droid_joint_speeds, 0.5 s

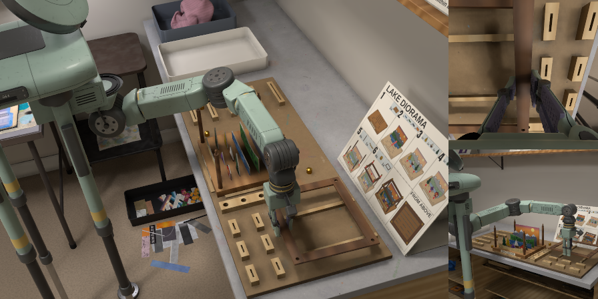R joints 19 102 94 76 77 90 5, 551 -513 69, 0 0 -100, -99 17 0, 25. Torso joints 617. Base. Camera 117 -1370 1126, 25 73 -63, 92 -39 -9

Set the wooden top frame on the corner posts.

[-0.29, 0.28, -0.28, 0.27, -0.25, 0.23, -0.07, 1.00, 0.000, 0.000, 0.000, 0.000]
